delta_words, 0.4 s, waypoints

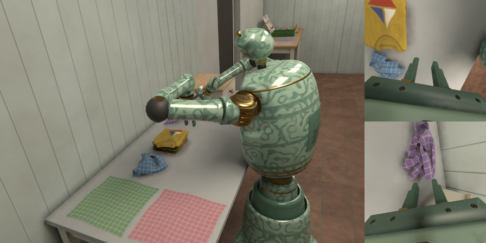R 19 681 1684, -63 70 33, -62 -72 33, 31. L -16 586 1193, 4 100 7, 89 0 -46, 31. Base. Camera 1558, -4 43 90, 100 9 0

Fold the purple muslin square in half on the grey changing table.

R right 1 down 33 away 13 tipaway 2 cw 2 tipleft 4 close 12 L right 0 B500500500
